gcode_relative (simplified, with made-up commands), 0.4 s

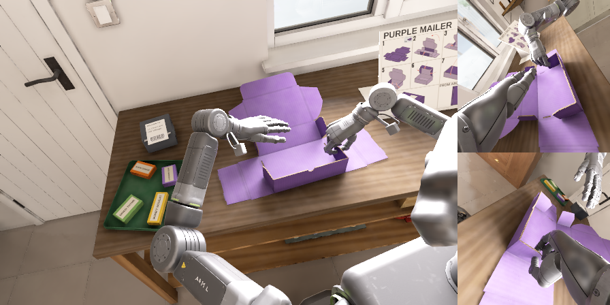R 506 -167 31, 0 1 -100, 17 99 1, 0, tips 17 42 104, 19 56 107, 7 45 63, -10 43 56, -22 42 51. L 553 80 130, 3 -14 -99, -18 97 -14, 32, tips 61 -101 75, 27 -144 97, 4 -153 102, -17 -143 99, -40 -122 85. Base. Camera 37 274 770, 65 -12 -75, -33 -93 -14

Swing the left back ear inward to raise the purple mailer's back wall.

T2 G91 G1 X33.3 Y15.5 Z-50.0 A-16.5 B-1.2 C-1.7 S29.5
T2 M100 (thumb) -5.0 -2.2 0.1
